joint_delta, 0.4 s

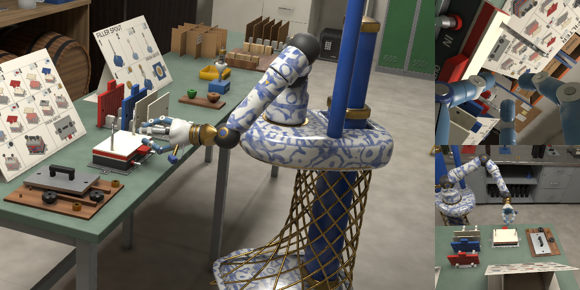R joints -78 59 -37 100 -69 54 143, 569 239 962, 84 -52 -17, 17 -5 98, 30, tips 0 -24 147, 19 11 146, -19 11 147. Torso joints 528. Base. Camera 775 1931 1635, -23 -90 -38, -97 21 8

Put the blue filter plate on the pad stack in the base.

R508315481607495439408502t500501500i501500500m500501500
